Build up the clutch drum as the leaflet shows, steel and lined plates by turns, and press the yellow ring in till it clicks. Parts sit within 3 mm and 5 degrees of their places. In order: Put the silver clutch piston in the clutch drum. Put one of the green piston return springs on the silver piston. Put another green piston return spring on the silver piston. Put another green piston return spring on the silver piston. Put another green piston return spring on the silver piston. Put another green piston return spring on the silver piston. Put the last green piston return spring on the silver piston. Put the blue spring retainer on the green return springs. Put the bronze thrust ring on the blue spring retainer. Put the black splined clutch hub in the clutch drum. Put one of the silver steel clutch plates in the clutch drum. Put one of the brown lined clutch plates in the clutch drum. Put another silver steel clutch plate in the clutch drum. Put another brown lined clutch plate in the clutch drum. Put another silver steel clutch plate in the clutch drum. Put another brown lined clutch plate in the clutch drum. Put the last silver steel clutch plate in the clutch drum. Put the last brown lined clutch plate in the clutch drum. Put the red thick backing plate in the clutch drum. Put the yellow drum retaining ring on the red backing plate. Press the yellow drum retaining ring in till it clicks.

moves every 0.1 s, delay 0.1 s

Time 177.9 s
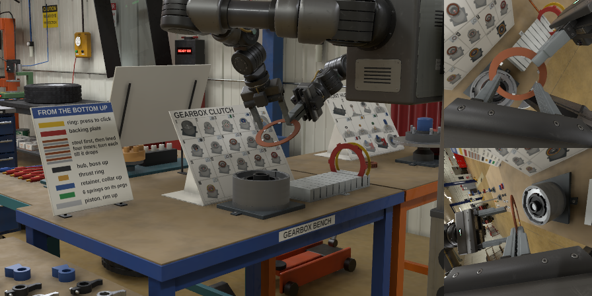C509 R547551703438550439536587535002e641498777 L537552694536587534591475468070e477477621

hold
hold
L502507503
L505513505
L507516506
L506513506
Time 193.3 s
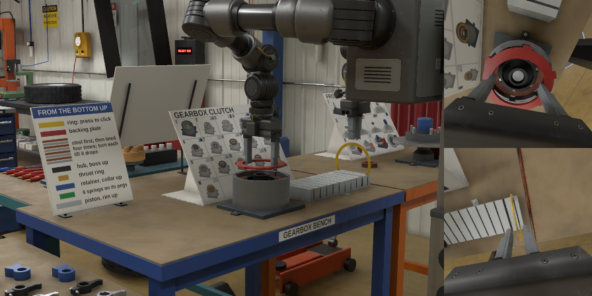C509 R609572763500600500572500570022e658472780 L526580684500600500570500428087e489479647

hold
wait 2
R500509499 L501504501501500500500
R500517498 L501510501502500499500
R500521498 L501515501503500498500
R500518499500500500478e499519501 L501514501503500497500
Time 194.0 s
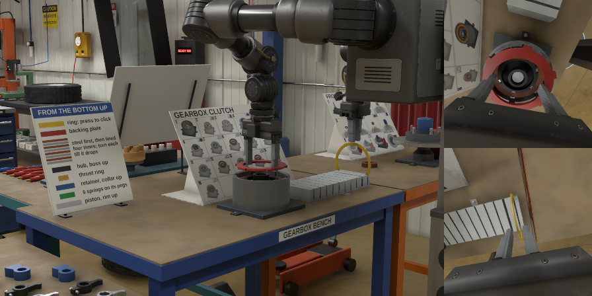C509 R609576763500600500572500570022e657476780 L527582684501600502570500428087e488482646

R500511500 L501510501
R501505500 L500506500
L500502499
R500500500 L499501498
L498502498500500501500
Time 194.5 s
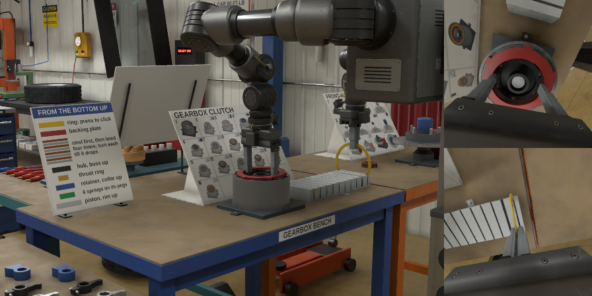C509 R608580763500600500572500570002e657479780 L527586684503600504570501428087e487485645

L498502499498500502500
L499504499497500503500
L500505500497500503500
L500503500498500503500
hold
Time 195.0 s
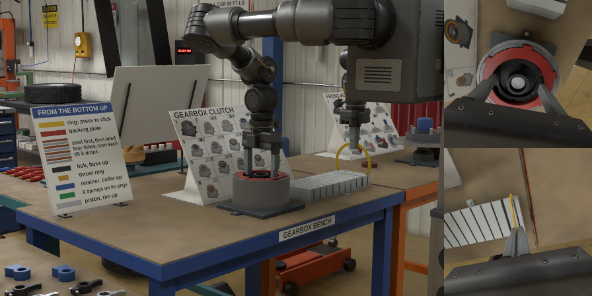C509 R608580763500600500572500570002e657479780 L527588684499600500569501428087e490486649

hold
hold
hold
L500499500500500500490
L500499500500500500490
L500499500500500500490
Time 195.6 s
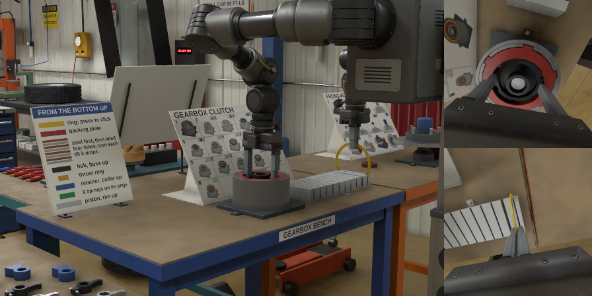C509 R608580763500600500572500570002e657479780 L526588684498600500570501428077e490486649

L500499499500500500497
R500499500
R500488500 L501492500501497497500
R500472500 L502482501503494494500e490487487
R500458500499500501500 L504469503505491492500
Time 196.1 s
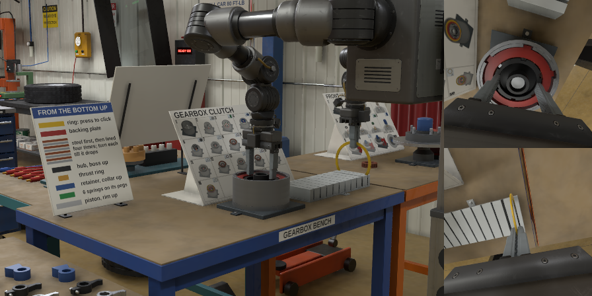C509 R608578763500600500572500570002e657479780 L527587684501600501571500430074e489486648

R501451499498500502500 L506462504506489490516
R501447499495500504500 L508464506506488489500
R499445499493500507500 L508471507506488488500
R492457493490500510500 L508478507506488488500
R484473484488500512500 L508479508506488488500
